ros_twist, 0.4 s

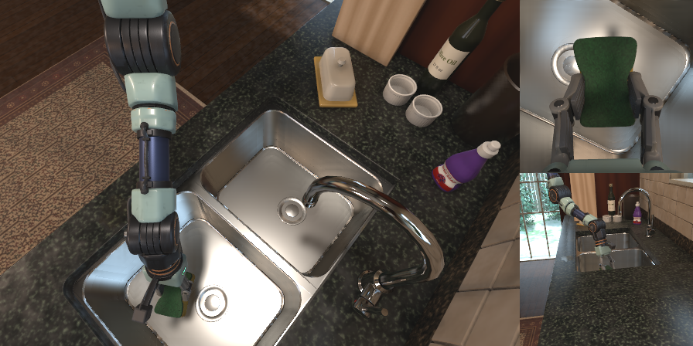R 311 -344 145, 19 -30 -94, -85 -53 0, 46. Base. Camera 468 -247 836, -28 33 -90, 74 67 2

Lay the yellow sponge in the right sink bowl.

twist: {linear: {x: -0.001, y: -0.001, z: -0.055}, angular: {x: 0.00, y: 0.00, z: 0.00}}
gripper: {position: 0.045}
cmd_vel: {linear: {x: 0.000, y: 0.000}, angular: {z: 0.000}}
